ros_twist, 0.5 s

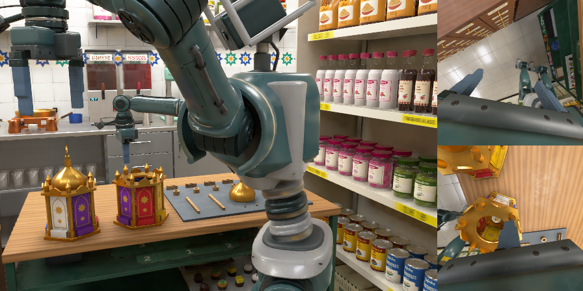R 605 -333 217, 0 0 -100, 68 -74 0, 0. L 305 360 484, 0 0 -100, 0 -100 0, 110. Base. Camera -164 897 538, 31 -93 -19, -95 -32 -1

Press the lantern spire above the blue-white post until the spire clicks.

right_twist: {linear: {x: 0.003, y: 0.003, z: -0.044}, angular: {x: 0.00, y: 0.00, z: 0.00}}
right_gripper: {position: 0.000}
left_twist: {linear: {x: 0.000, y: 0.000, z: 0.000}, angular: {x: 0.00, y: 0.00, z: 0.00}}
left_gripper: {position: 0.110}
cmd_vel: {linear: {x: 0.000, y: 0.000}, angular: {z: 0.000}}
